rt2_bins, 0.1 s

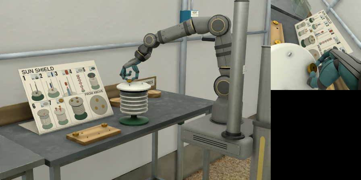R 469 199 1031, -1 -1 -100, 83 56 -1, 10, tips 14 23 91, 15 54 92, 5 37 58. Base. Camera -687 1349 1355, 68 -70 -22, -72 -70 0

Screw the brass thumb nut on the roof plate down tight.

0 128 128 128 128 128 98 255 128 129 127 128 127 127 128 128 126 128 128 128
